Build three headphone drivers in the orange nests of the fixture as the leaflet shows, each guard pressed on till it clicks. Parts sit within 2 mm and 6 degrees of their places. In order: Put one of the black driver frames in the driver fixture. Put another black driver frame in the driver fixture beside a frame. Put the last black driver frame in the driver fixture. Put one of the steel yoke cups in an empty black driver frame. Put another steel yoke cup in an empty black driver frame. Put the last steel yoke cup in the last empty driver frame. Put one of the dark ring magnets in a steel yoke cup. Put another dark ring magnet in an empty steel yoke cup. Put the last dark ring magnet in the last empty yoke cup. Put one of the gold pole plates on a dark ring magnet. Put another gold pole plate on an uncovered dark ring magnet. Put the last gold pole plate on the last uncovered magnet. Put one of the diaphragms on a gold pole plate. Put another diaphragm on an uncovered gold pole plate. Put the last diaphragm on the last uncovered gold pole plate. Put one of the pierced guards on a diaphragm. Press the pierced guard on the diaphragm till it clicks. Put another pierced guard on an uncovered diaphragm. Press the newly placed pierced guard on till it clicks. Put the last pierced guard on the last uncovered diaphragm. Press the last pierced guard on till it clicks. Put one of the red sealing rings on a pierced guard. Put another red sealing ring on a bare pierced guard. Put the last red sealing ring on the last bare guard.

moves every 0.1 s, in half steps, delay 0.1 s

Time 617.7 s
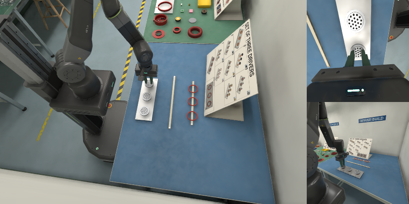C562 R473699388500600500401500514019e448552397

R552482471500504500500
R574492459500506500500
R585498454500508500500
R589500453500510500500
R589498453499510498500
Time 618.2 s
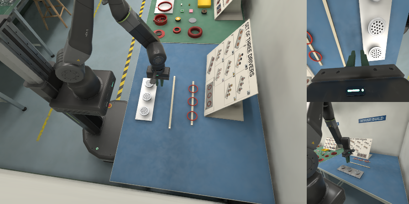C562 R493697378500600500402499520015e454555388

R589498453499510498500
R587500454500510500500
R589500453500510500500
R589500453498510499500
R583504455498510499500
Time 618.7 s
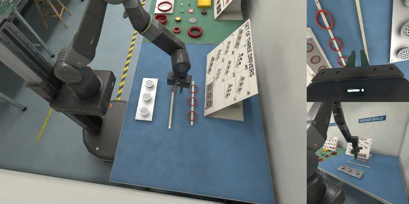C562 R517697366500600500404500529015e465563380

R578512458499508498500
R562520467
R538528479
R516526491
R503518497
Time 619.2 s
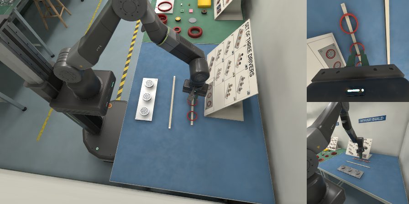C562 R532703358500600500405500532015e474573375

R498510501
R498504501
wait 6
R498498501
hold
hold
R496506501
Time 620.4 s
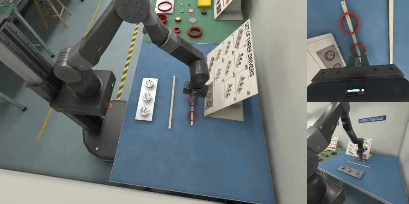C562 R532704359500600500405500532015e475574376

R496514501
R496516501
R498512501
hold
hold
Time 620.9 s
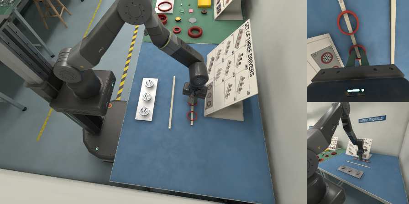C562 R531708359500600500405500532015e476576376

hold
R498498499500502500509
hold
R498498501500500500500
hold
hold
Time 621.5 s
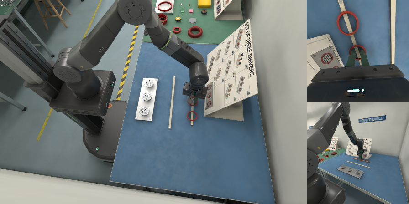C562 R531708359500600500405500533021e476576376

hold
R498490499
R498472499
R485458498
R463454493
R436460486
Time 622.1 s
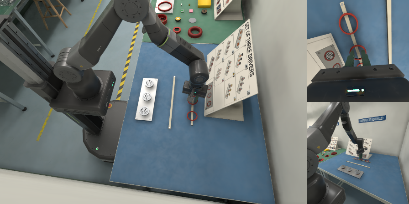C562 R529702358500600500405500533021e471570375

R414474482
R402488481
R397496480
R395500478
R395500478
